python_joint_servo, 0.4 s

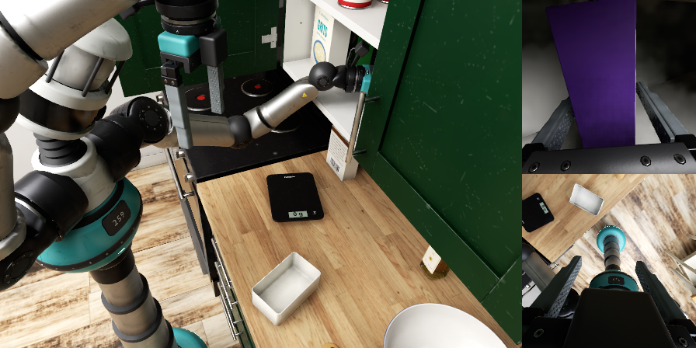R joints 163 -3 -122 56 -13 111 -128, 273 48 1547, 0 0 -100, 0 -100 0, 80. L joints 33 49 19 86 -137 43 -5, 556 555 1406, 96 27 0, 27 -96 0, 80. Torso joints 438. Camera 525 -325 1862, -29 67 -69, 92 40 1
right.servo_j([2.846, -0.059, -2.138, 0.983, -0.233, 1.935, -2.237])
right.gripper.move(0.080)
left.servo_j([0.576, 0.855, 0.323, 1.509, -2.394, 0.758, -0.091])
left.gripper.move(0.080)
torso.move(0.438)

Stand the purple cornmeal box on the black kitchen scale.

left.servo_j([0.584, 0.858, 0.318, 1.495, -2.388, 0.752, -0.099])
left.gripper.move(0.050)
